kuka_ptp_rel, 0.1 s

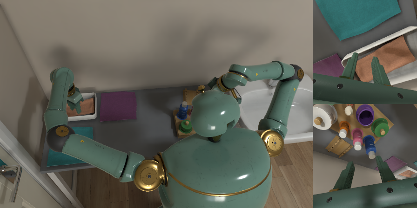R joints 139 43 -74 133 -102 104 -158, 408 -99 221, 32 26 -91, -64 77 0, 48. L joints -37 120 54 73 147 -111 -3, 575 477 93, -5 -5 -100, 73 68 -7, 31. Torso joints 140. Base. Camera -149 337 996, 58 -21 -79, -27 -96 6

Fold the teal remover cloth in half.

L: PTP_REL {A1 -0.12, A2 -0.58, A3 0.26, A4 0.12, A5 0.10, A6 -1.11, A7 -3.22}
